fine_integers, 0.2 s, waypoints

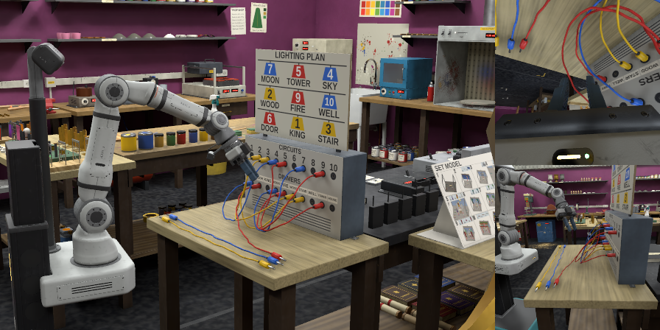R 594 -93 1076, 49 -35 -80, 59 81 1, 26. Base. Camera -300 -2013 1587, 40 89 -22, 91 -41 0
59397,-9261,107554,7821,23940,-2521,2636,0,0,0

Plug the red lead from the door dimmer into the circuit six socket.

58847,-14429,105034,9910,23559,-3179,2635,25,0,0
